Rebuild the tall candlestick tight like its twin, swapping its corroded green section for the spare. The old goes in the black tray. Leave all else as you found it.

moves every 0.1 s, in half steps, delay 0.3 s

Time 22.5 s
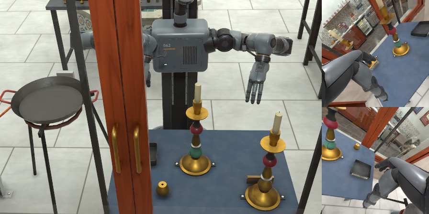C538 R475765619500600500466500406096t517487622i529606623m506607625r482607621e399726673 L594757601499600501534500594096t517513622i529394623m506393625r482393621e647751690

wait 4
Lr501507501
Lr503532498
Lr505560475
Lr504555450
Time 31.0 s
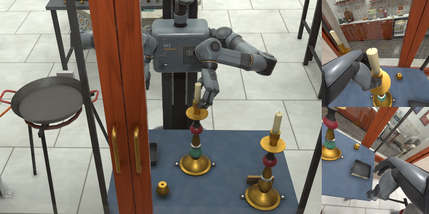C538 R475765618500600500466500406060t517508623i527585625m506585624r487540567e399726673 L530739563459589478452500588028t516476623i525431625m506432624r486458556e609741633

L488502499501408498500e393356519
L492500498500434500500e414398523
L497498497499470502500e461458514
L499500498499492502500
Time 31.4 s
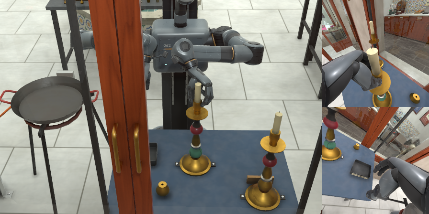C538 R475765619500600500466500406060t517508623i527585625m506585624r487540567e399726673 L530739563485589456405500532028t517476623i525431624m506432624r486458556e592720630

hold
Lt504473491i499516495m500515494
Lt502487497i499508498m500507498
L499500498499504502500t500501500i500499500m500500501e503488505
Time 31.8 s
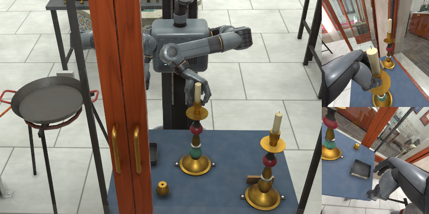C538 R475765619500600500466500406060t517508623i527585625m506585624r487540567e399726673 L530739563499589454400500502028t517476623i525431624m506433624r486458556e581707633

L499500498499508502500t500501500m500499500e507482510
L499500498498512501500t500501500i500499500m500499500e513482512
L502500494498538501500t500502500i500499500m500498500e547470526
L506500495500574500500t500504500i500497500m500497500
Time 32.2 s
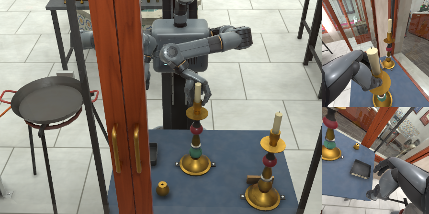C538 R474765619500600500466500406060t517508623i527585625m506585624r487540567e399726673 L530739563499589454400500503030t517477623i526430625m506432624r486458556e581706633

L509498498502596501500i500496500m500496500r500501504
L511500499499600502500m500496500r500503506
L508500494499602502500i500499500m500498500r500502508
L504498493500602500500t500500501
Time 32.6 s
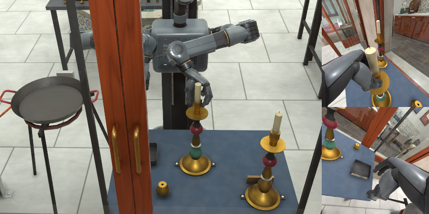C538 R474765618500600500466500406060t517508623i527585625m506585624r487540567e399725673 L529740562485588456406500533036t517480623i526428625m506427625r486458556e592702638

L504498493500598500500m500501500r500500504e565528535
L504498493499594502500
L503496490499592502500
L501496490499590502500
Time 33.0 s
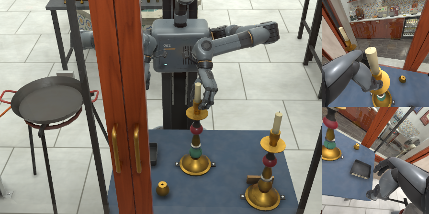C538 R475765618500600500466500406060t517508623i527585625m506585624r487540567e399725673 L530740563459589479454500589041t517482623i526425625m506424625r487460564e615709646

L499498489499590502500e478558454
L496500491500590500500e452560436
L498502493502594501500
L495498496500586500500
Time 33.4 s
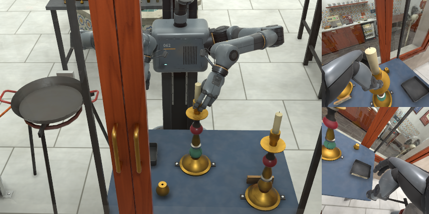C538 R475765619500600500466500406060t517508623i527585625m506585624r487540567e399726673 L530739562455589510522500598041t517482624i526425625m506425625r487460566e619715647

L495500496498576499500
L494498498498562499500e393504461
L498500501500534500500
L502502501501510498500
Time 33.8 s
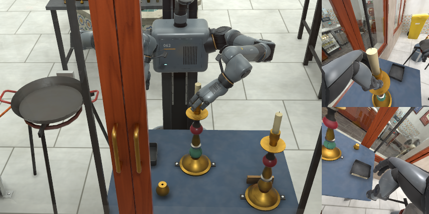C538 R475765618500600500466500406060t517508623i527585625m506585624r487540567e399726673 L530739562470588537577500563040t517482624i526425625m506425625r487460566e605724633

hold
L502500501500500500500
hold
L498500499500498500500t500495500i500504500m500504500
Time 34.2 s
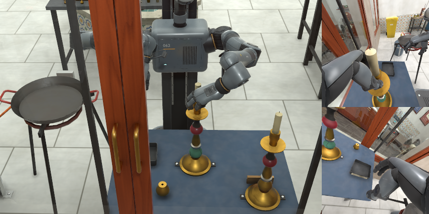C538 R474766618500600500466500406060t517508623i527585625m506585624r487540567e399725673 L529740562482588543592500539040t517482624i526425625m506425625r487460566e591725628

L500500500500494500500t500490500i499510500m500509500
L504500501500492500500t500494499i500502500m500502500
L504500501500488500500t501484496i500506499m500505498r500499498
L502500501500478500500t502472490i499512496m500512494r500500497
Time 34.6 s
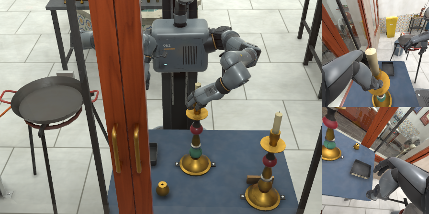C538 R474765618500600500466500406060t517508623i527585625m506585624r487540567e399725673 L530740562482588543592500539038t517481624i526426625m506426625r487460566e591725628

L502498501500454500500t503467487i499516495m500516493r500500497
L504498501500432500500t504468488r500500497
L503498503499420502500t504466487i499517495m500517494r500500497e595486555
L503498503499414502500r500500497e580462563
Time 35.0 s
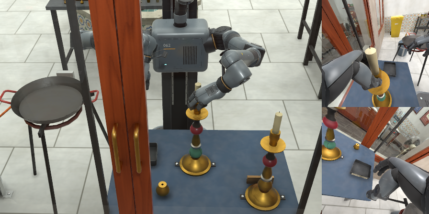C538 R474765619500600500466500406060t517508623i527585625m506585624r487540567e399725673 L530740562478588541588500548029t517475623i526431625m506429624r487460564e597726629

L503498503500412500500r500500497
L503500505500410500500
L503500505499410502500r500499498
L501500504499408502500
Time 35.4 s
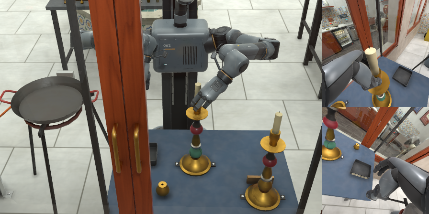C538 R475765619500600500466500406060t517508623i527585625m506585624r487540567e399726673 L530740562459588523548500587028t517475623i525431624m506430624r487460561e616723640

L498500506500398500500
L498500506500388500500t505467487m500518493r500499499e433464464
L496498505499382502500e402454457
L497498503499382502500e378456454
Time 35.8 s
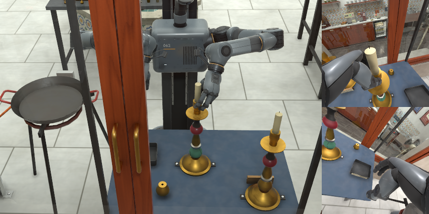C538 R474765619500600500466500406060t517508623i527585625m506585624r487540567e399726673 L530739562454589492484500599027t516474623i526431624m506430624r487459558e620716646

L495498503500380500500e357462461
L493498502500390500500e351452484
L497498503500430500500
L499498502500474500500e462486503
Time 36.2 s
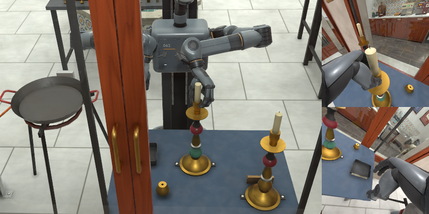C538 R474765619500600500466500406060t517508623i527585625m506585624r487540567e399726673 L530739562471588463421500562027t517475623i526431624m506430624r487458557e600708638

hold
hold
L502498501500502500500t504474492i499512497m500513496r500499499
L504498501500506500500t501491498i500504499m500504499r500499500e506488508
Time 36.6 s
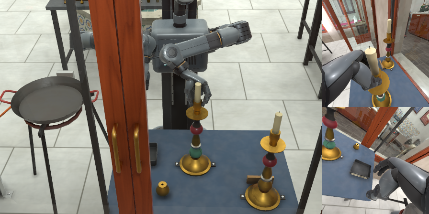C538 R474766618500600500466500406060t517508623i527585625m506585624r487540567e399726673 L529739562499588453400500502027t517475623i525431624m506430624r487458557e580701636

L504498501500510500500t500501500i500499500m500499500r500501500e511482512
L504498501500518500500t500501500i500499500r500501501e521484512
L504498499499550502500t500501500i500498500m500498500
L506500500501584502500t500501500i500498500m500498500
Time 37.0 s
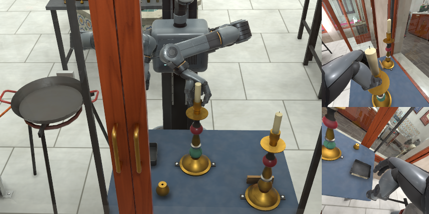C538 R474765618500600500466500406060t517508623i527585625m506585624r487540567e399726673 L529739562499588453400500504028t517476623i526431624m506430624r486457557e580700636

L510500501500598500500t500505500i500495500m500495500r500500501
L509500498500600500500i500497500m500495500r500501505
L504502495500602500500i500498500m500498500r500501505
L502502494499602502500t500501500m500501500r500501506e585536537
